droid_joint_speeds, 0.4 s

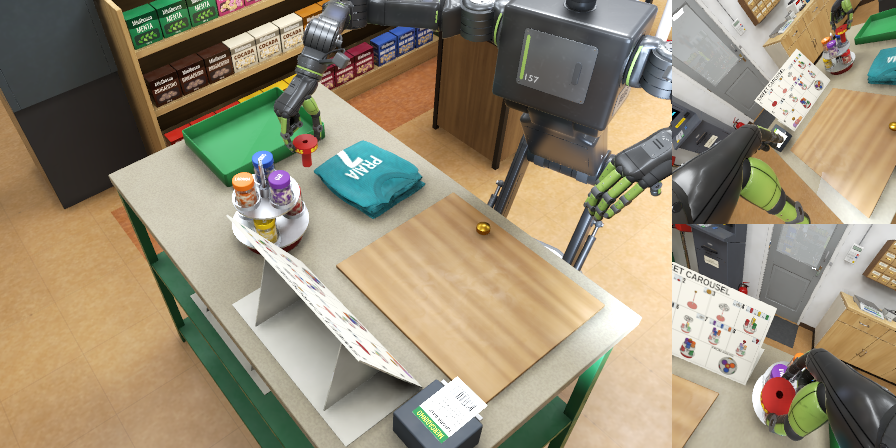R joints 83 71 -67 100 -108 71 -127, 542 -370 1090, 10 26 -96, 94 -33 1, 32, tips 15 13 124, 16 76 125, 7 45 63, -10 42 56, -22 42 51. L joints 94 61 -56 99 98 -90 1, 466 271 1202, -1 0 -100, -77 64 1, 96, tips 15 12 123, 21 -106 124, 4 -106 125, -13 -107 122, -28 -104 102. Torso joints 439. Base. Camera 1328 368 1955, -53 -44 -73, -60 80 -6

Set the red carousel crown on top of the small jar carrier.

[0.25, -0.26, 0.04, -0.64, -0.27, 0.34, 0.14, 0.82, 0.000, 0.000, 0.000, 0.000, 0.000, 0.000, 0.000, 0.000, 0.000, 0.000, 0.000, 0.000, 0.000, 0.000, 0.000, 0.00, 0.00, 0.00, 0.00, 0.00, 0.00, 0.00, 0.00, 0.000, 0.000, 0.000, 0.000, 0.000, 0.000, 0.000, 0.000, 0.000, 0.000, 0.000, 0.000, 0.000, 0.000, 0.000, 0.000, 0.000, 0.000, 0.000]
